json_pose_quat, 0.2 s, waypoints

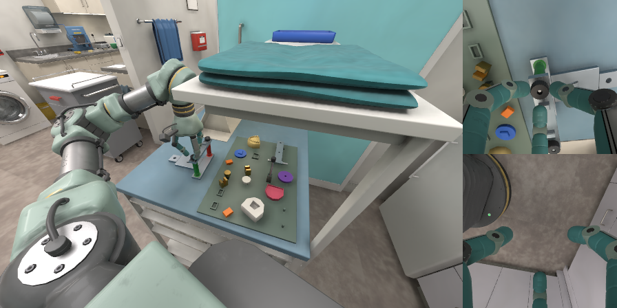R 233 -440 57, 0 0 -100, -3 -100 0, 70, tips 0 -43 147, 38 22 147, -37 21 147. L 366 397 128, 0 0 -100, -60 80 0, 26, tips 0 21 146, 18 -11 147, -18 -10 146. Base. Head 34 40. Camera 93 48 478, 63 43 -65, 56 -83 0
{"right": {"position": [0.233, -0.440, 0.057], "rotation": [0.002, 1.000, -0.017, -0.001], "gripper": 0.070, "thumb": [0.000, -0.043, 0.147], "index": [0.038, 0.022, 0.147], "middle": [-0.037, 0.021, 0.147]}, "left": {"position": [0.366, 0.397, 0.128], "rotation": [0.001, 0.315, -0.949, -0.001], "gripper": 0.026, "thumb": [0.000, 0.021, 0.146], "index": [0.018, -0.011, 0.147], "middle": [-0.018, -0.010, 0.146]}, "base": [0.000, 0.000, 0.000], "head": [0.599, 0.699]}

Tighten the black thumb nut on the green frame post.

{"right": {"rotation": [0.003, 1.000, -0.018, -0.001], "index": [0.037, 0.022, 0.146]}, "left": {"position": [0.366, 0.397, 0.124], "rotation": [0.001, 0.696, -0.718, -0.002], "thumb": [0.000, 0.020, 0.146], "index": [0.018, -0.010, 0.146]}, "base": [0.001, 0.000, 0.000], "head": [0.588, 0.701]}
